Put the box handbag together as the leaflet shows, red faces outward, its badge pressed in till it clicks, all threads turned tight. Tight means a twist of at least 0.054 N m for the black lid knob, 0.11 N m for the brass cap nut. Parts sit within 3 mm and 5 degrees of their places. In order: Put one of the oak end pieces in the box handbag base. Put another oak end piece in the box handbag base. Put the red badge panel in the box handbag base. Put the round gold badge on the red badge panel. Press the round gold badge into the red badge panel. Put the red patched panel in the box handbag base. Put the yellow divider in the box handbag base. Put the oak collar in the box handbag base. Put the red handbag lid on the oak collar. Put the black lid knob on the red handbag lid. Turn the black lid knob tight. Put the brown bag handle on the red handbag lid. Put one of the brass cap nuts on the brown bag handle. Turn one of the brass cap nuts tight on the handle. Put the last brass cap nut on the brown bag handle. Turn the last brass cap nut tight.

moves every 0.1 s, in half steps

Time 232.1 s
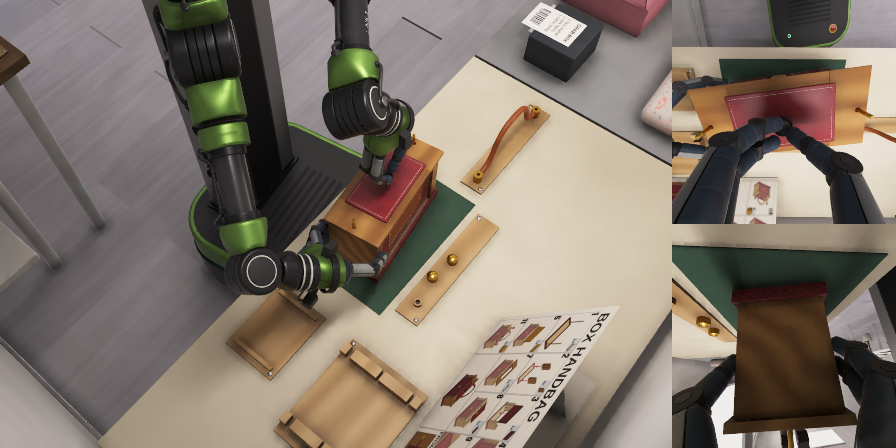C560 R494791409543559569415500553095t500445646i512557647m488557647e440705448 L509766432500600500571500570004t500511646i512491646m488490646e495683502

L501506502500604500500
L501504502500636500500i500499501
L501504504501648498500
L501504504501652498500i500498502
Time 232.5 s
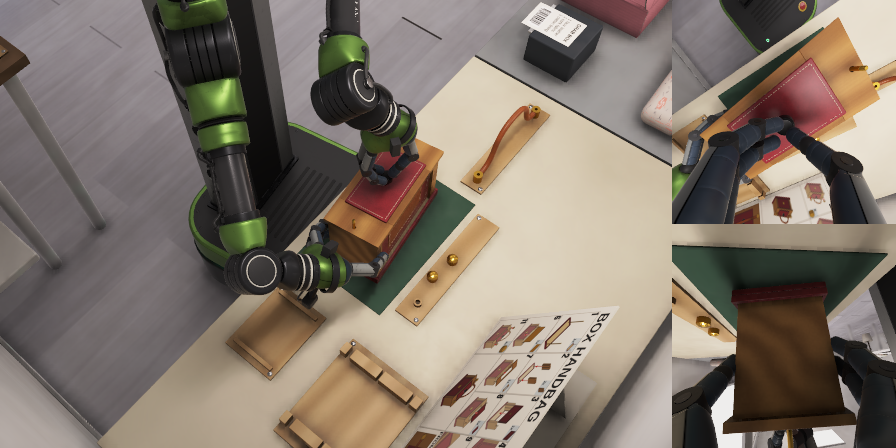C560 R494791409543559569415500553094t500445646i512556647m488556647e441705448 L509767431499600500599501513004t500511646i512491646m488490646e493692513

L501504504499654496500
L501504504499654498500
L501504504497650497500
L503504503497644497500
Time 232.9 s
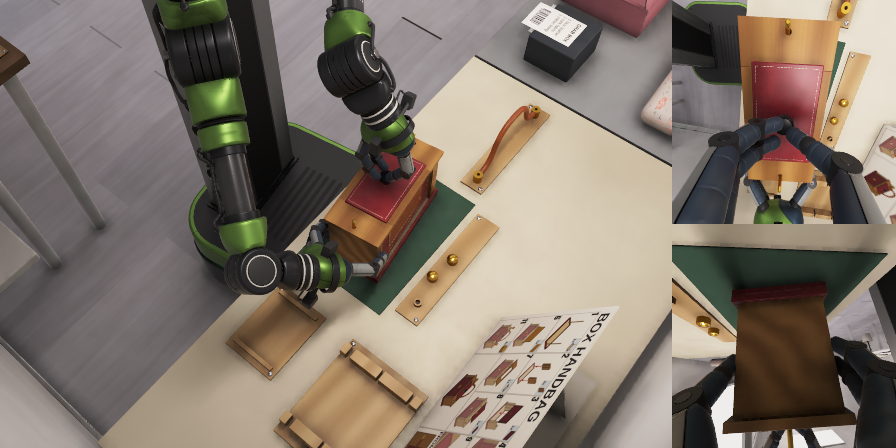C560 R494791409543559569415500553094t500445646i512556647m488556647e441705447 L508767431499600502575502434004t500511646i512490646m488490646e494700527

L502502501495630497500
L504494499494590500500i500498502
L502488499
L502488501496520499500i500499501
